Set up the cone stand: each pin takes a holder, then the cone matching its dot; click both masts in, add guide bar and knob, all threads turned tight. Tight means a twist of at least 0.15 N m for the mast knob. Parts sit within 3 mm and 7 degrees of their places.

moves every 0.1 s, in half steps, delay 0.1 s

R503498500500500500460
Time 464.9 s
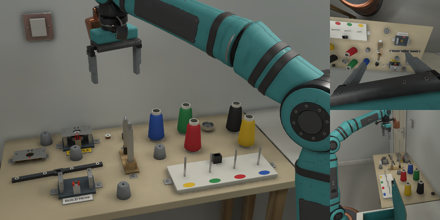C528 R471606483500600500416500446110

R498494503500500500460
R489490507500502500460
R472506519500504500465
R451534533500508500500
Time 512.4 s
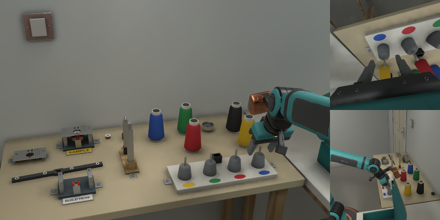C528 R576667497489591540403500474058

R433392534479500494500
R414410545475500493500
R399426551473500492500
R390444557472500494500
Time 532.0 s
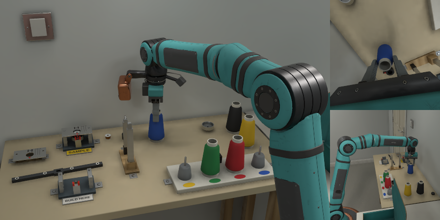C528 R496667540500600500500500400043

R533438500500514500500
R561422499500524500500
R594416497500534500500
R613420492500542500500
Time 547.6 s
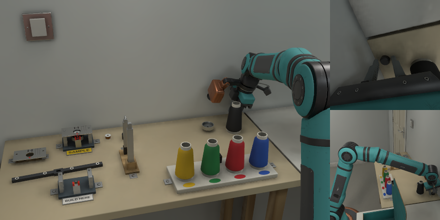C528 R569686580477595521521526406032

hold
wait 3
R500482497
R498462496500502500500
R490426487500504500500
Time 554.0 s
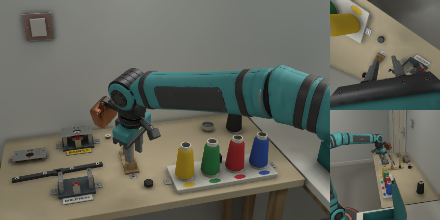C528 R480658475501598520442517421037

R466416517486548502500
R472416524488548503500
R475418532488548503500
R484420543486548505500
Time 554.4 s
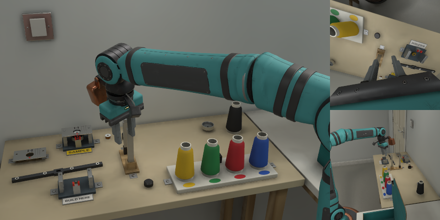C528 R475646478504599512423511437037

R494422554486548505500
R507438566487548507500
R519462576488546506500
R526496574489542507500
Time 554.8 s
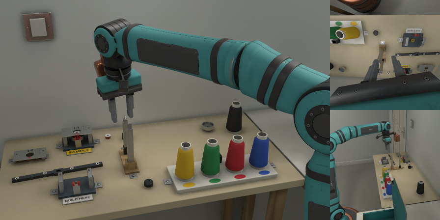C528 R474636487502600504409504458037

R523526556492534507500
R515542532495524504500
R509538515498514503500
R505524504
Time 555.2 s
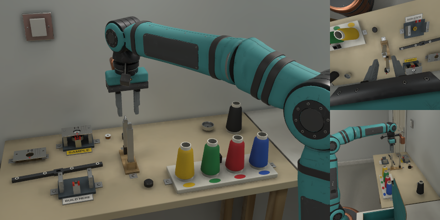C528 R477641494500600500404500473037

hold
hold
hold
hold
R503514500
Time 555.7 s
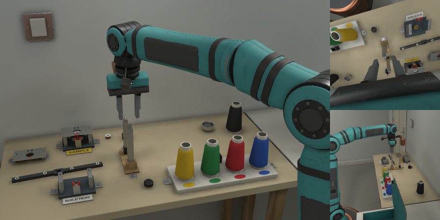C528 R477642495500600500403500474037

R503534500
R503570500
R501594498
R501596498
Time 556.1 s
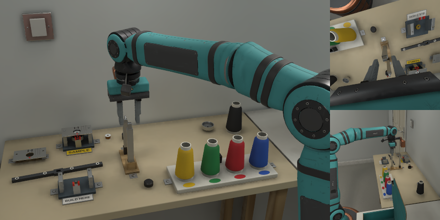C528 R477650495500600500403500474037

R501580498
R501550498
hold
hold
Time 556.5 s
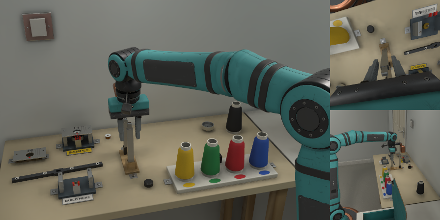C528 R477661495500600500403500474037

R503500500500500500463
hold
hold
hold
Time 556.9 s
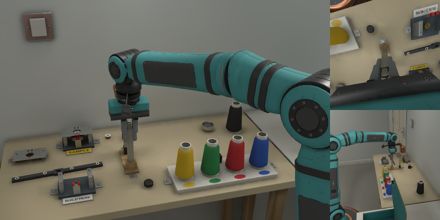C528 R477661495500600500403500474017

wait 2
R501482498
R504464498
R511432499
R526406500
R555400505
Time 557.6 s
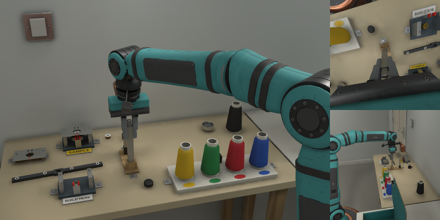C528 R478658495500600500403500474017

R591408507
R617430510
R635448512
R640464512
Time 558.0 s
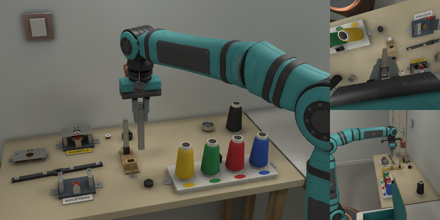C528 R488644496499600500403499474017

R644474513
R645482512
R645490512
R645500512
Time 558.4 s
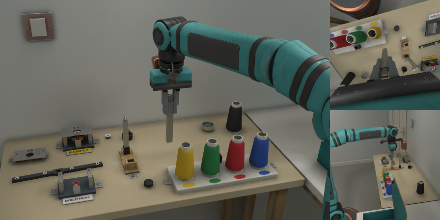C528 R513639498499600500403499474017

R645512512
R640526512
R629542509
R596554506
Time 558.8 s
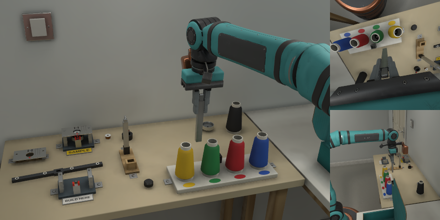C528 R534641500499600500403499474017

R562560502
R530550501
R513536500
hold
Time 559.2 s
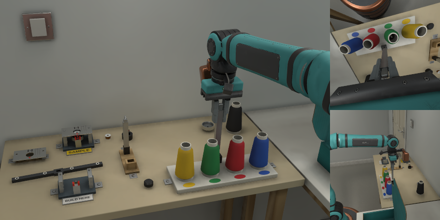C528 R544650501500600500403500474017

hold
hold
hold
hold
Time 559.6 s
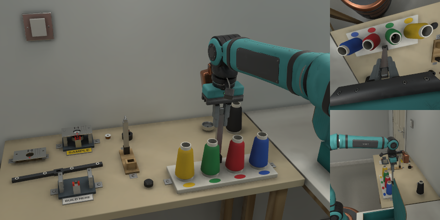C528 R545651501500600500403500474017

hold
hold
R500498497
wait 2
R500502497
R500508497
R500516497
R500520497
R501522498
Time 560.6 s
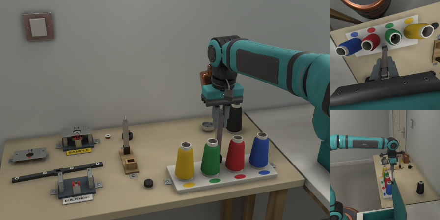C528 R545653501500600500403500474017

R501524498
R501528498
R501530498
R500528497
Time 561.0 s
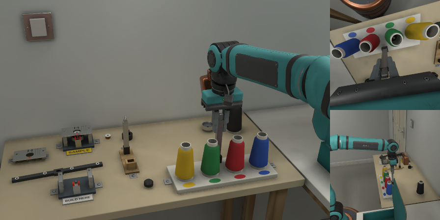C528 R545657501500600500403500474017

R500524497
R500520497
R501522498
hold
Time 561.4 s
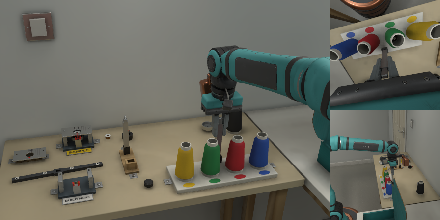C528 R545659501500600500403500474017

hold
hold
R500514497
R500504497
R500498497
R500494497
hold
hold
hold
R501494498500500500519
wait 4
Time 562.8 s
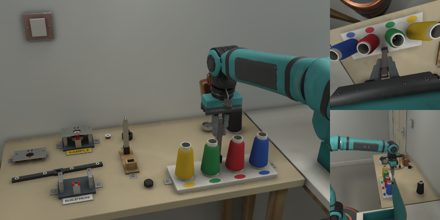C528 R545659501500600500403500474017

hold
R500494497
R500482497
R500462497
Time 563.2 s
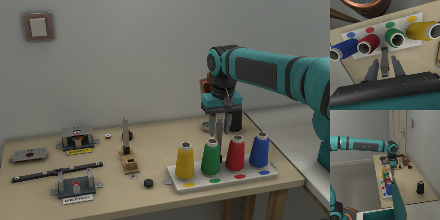C528 R545659501500600500403500474036

R501426498
R498394499
R489372501
R469366504
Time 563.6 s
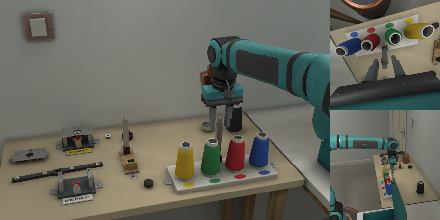C528 R544648501500600500403500474036

R434388510
R399418515
R373452520
R358474524
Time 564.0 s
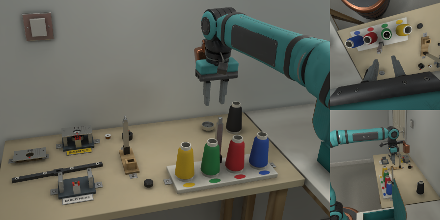C528 R535631503500600500403500474036

R352490524
R350500523
R350510523
R352518524
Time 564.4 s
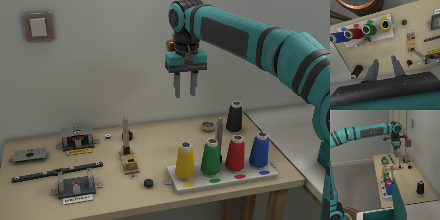C528 R512629507500600500403500474036

R352526524
R355534524
R360546523
R370556521
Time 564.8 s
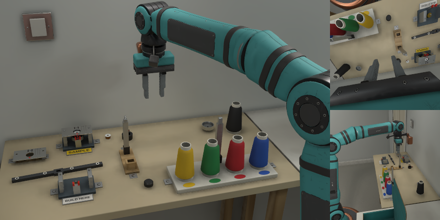C528 R490634511501600500403500474036

R397564516
R429564510
R461552505
R483534502
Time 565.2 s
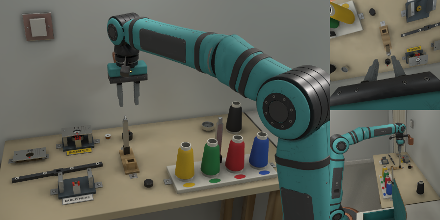C528 R474644514500600500403500474036

R494520501
hold
hold
hold
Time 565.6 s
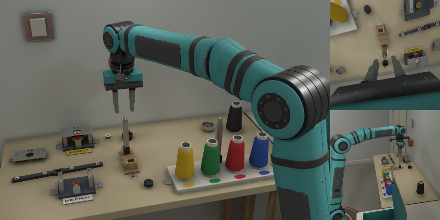C528 R472647514500600500403500474036

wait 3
R503496500
hold
hold
R503512500
R504534498
R503568500
